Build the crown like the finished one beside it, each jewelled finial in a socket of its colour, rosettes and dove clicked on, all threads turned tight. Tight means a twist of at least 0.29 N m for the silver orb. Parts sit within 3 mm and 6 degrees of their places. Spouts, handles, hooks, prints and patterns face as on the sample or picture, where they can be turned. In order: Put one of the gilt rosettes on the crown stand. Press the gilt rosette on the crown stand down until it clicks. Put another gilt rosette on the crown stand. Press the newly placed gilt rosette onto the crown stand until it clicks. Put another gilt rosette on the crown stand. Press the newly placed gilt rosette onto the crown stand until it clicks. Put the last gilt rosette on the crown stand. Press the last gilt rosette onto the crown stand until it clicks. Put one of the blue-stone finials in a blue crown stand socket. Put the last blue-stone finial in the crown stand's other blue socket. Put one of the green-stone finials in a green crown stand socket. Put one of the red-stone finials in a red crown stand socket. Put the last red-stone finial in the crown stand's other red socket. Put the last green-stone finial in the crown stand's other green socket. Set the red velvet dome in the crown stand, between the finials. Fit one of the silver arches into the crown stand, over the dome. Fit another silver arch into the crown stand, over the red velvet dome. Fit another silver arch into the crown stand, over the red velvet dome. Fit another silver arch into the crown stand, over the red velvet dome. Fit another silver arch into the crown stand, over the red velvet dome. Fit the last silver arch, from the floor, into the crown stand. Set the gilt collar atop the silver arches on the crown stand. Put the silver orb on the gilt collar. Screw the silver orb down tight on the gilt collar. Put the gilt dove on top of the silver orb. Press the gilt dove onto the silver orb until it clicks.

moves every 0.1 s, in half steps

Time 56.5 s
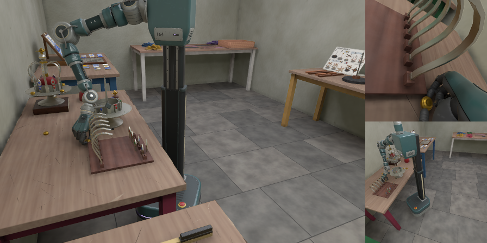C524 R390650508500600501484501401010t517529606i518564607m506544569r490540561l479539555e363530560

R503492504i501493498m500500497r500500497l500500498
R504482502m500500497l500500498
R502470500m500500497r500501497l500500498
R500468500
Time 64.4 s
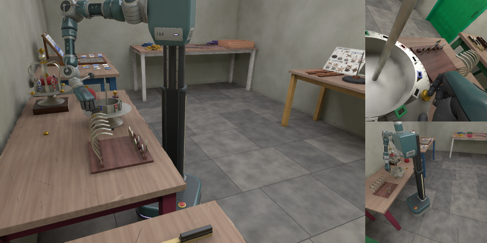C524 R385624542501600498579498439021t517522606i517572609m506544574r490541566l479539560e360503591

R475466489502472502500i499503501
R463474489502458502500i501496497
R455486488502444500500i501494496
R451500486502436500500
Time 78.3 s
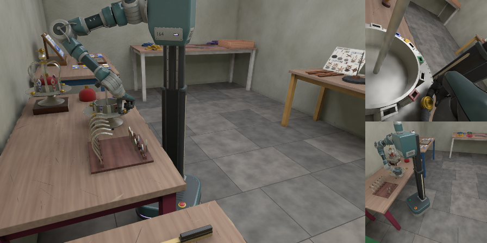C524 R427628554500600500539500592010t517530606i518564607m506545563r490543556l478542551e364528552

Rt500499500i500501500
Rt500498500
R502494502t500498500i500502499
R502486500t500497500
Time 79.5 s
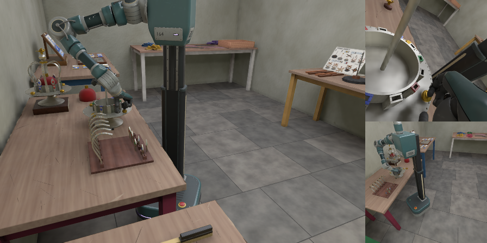C524 R425625549500600500539500592017t516524606i517569607m506544573r490540562l478539556e363525552

R502514500r500500502
R502516498i500501502r500500502l500500502
R500516498i499502503r500500502
Ri499503504l500500502
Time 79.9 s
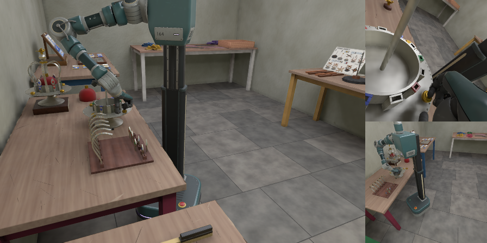C524 R425626550500600501539499592016t516524606i518567604m506544574r490540565l478539559e363526552

Ri499504505
R500514496496500501500i499504506
Ri498505506
Ri498505507
R500512496
R500502496i498506508
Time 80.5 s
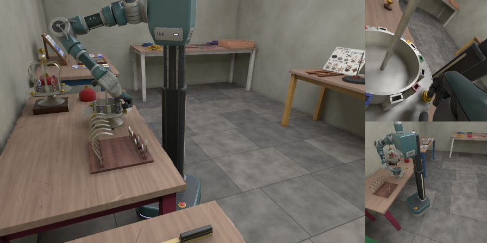C524 R425625550500600501539499592016t516524606i518568605m506544574r490540566l479539560e363526552

R500490498i498507508
R502478498
R506468503i498505503
R504470502i500499498
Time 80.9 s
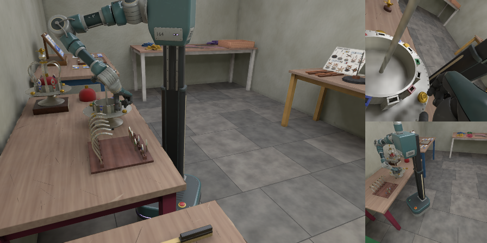C524 R425620549500600500539501592020t516524606i516574613m506544574r490540566l479539560e362523554

R502478502i501496495
R502488500
Ri501498497
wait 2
Rt501500501i500501502m500500501
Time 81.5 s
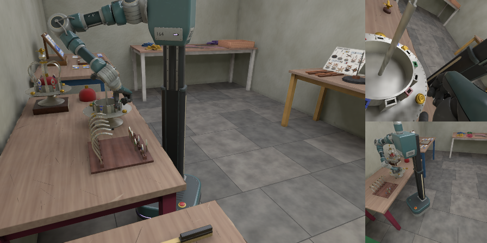C524 R425618549499600499539501592018t516524606i517570607m506544574r490540566l479539560e361522555

Rt501495508i500508511m499501512
Rt502482516i501522517m498514535
Rt499470516i504528514m499537547
Rt498470508i505525505m501557537
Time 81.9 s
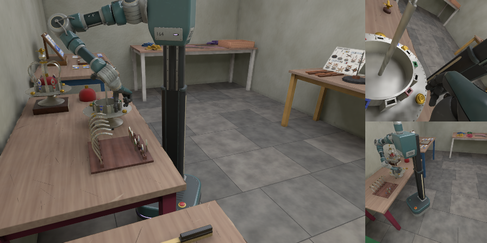C524 R425618549499600499539501592067t517500625i519597626m505567618r490540566l479539560e361522555

Rt498482500i506512499m502547516
Rt498492498i503505499m501528502
Rt499498499i502502499
Rm500504499
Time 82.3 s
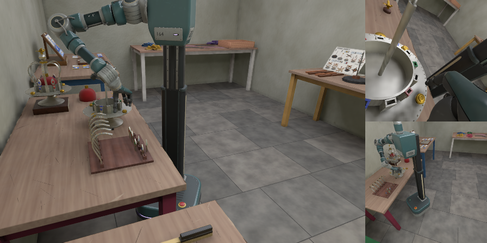C524 R425618549499600499539501592096t515488623i523603625m506606626r490540566l479539560e361522555

R509496489500506500500t500509501i500496500m500494499
R520488468500516500500t500514502i500491500m500489500
R531482445500526500500t500516501i500492499m500488500
R539478428500536500500t500513500m500488500e506496470
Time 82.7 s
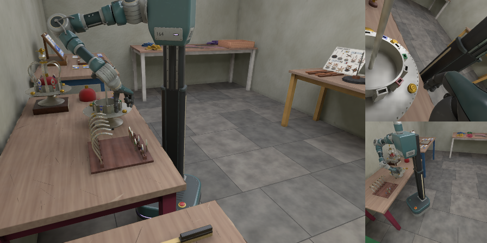C524 R429615540500600500552500585074t515503625i523592626m506594625r490540566l479539560e362522552

R544480419500546500500t500510500i501494499m500488500e508498467
R549482409498552500500t500512500i500489500m500488500
R552488408498556500500t500513500i500487500m500488500
R552496408498558500500i500488500m500488500
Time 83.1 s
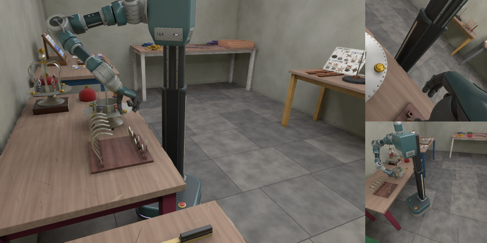C524 R440611520500600500581500558046t515518625i523580625m506579625r490540566l479539560e364523545

R549508409500556500500t500509500i500488500m500488500
R547520413500552500500t500509500i500488500m500488500
R542530421498546502500t500509500i500488500m500489500
R537540432498536502500t500504500i500495500m500495500
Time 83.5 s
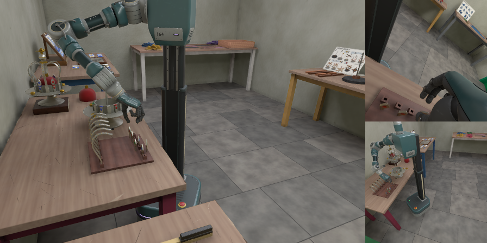C524 R448615503499600501596500528024t515527625i524567626m506566625r490540566l479539560e369528536

R531542445498526500500t500504500i500495500m500496500
R523540461498516500500t500502499i500498499m500498499
R517532476498508500500t500507498i500496499m500496499r500500498l500500498
R512520485498504500500t500501500i500499500m500499500r500500501l501500500
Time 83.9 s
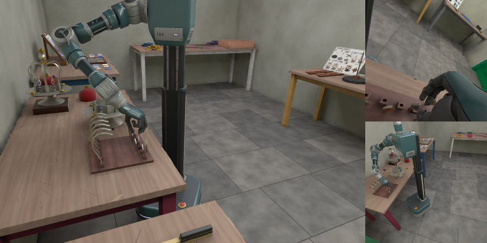C524 R454624493500600500599500514013t515533623i524561625m506561625r490540565l478539559e375534530

R507510493t500504499i500498500m500498499r500500499l500500499
Rt501508498i499496499m500497499r500501498l500501498
Rt500499500i500501500m500502500r500500501l500500501
Rm500503501
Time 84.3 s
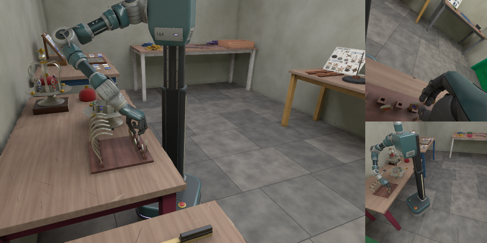C524 R454625492500600500599500514007t516537623i523559624m506559624r490540564l478540558e376535530

Rt499494502
R504506502
R507514505498502502500
R511524505
